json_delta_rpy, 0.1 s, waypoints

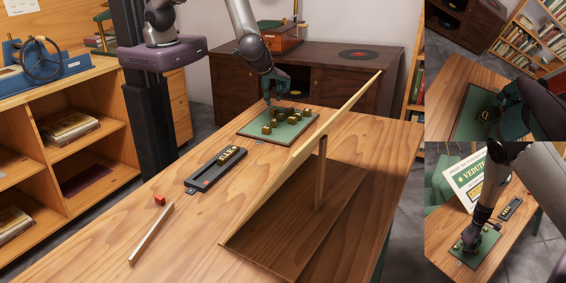R 495 64 70, 0 -1 -100, 22 98 -1, 20, tips 15 23 124, 15 72 126, 6 43 74, -10 40 66, -22 39 59. Base. Camera 1025 -912 528, -57 67 -48, 79 61 -9

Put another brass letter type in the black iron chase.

{"arm": {"position": {"x": 0.2, "y": 4.1, "z": 0.9}, "rotation": {"roll": 0.2, "pitch": 0.0, "yaw": 0.4}, "thumb": {"thumb_x": 0.2, "thumb_y": 1.1, "thumb_z": 0.0}, "index": {"index_x": -0.1, "index_y": -0.4, "index_z": 0.0}, "middle": {"middle_x": 0.0, "middle_y": 0.0, "middle_z": -0.2}, "ring": {"ring_x": 0.0, "ring_y": 0.1, "ring_z": -0.8}, "little": {"little_x": 0.5, "little_y": -0.1, "little_z": 0.1}}}
